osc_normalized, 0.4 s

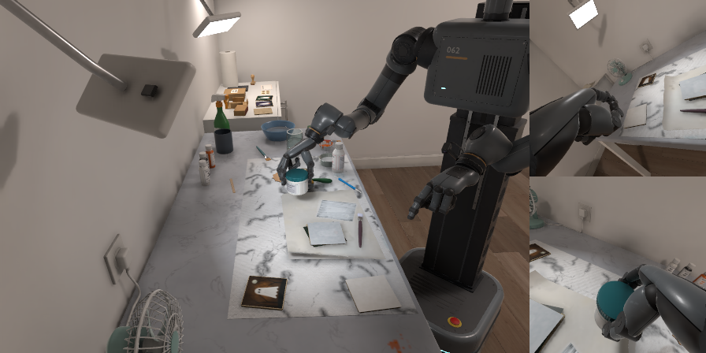R 511 -337 107, 24 25 -94, 71 -70 0, 61, tips 17 10 124, 28 91 126, 6 84 125, -14 43 56. L 499 79 147, 31 -6 -95, -93 16 -32, 0, tips 35 -78 94, 30 -110 121, 6 -40 65, -13 -38 59. Camera 1271 337 661, -60 -65 -47, -71 70 -6

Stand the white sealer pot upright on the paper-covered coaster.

[0.183, 0.532, -0.003, -0.013, 0.002, 0.211, 0.04, 0.000, 0.000, 0.000, 0.000, 0.000, 0.000, 0.000, 0.000, 0.000, 0.000, 0.000, 0.000, 0.000, 0.000, 0.000, 0.000, 0.000, 0.000, 1.00, 0.000, 0.000, 0.000, 0.000, 0.000, 0.000, 0.000, 0.000, 0.000, 0.000, 0.000, 0.000]
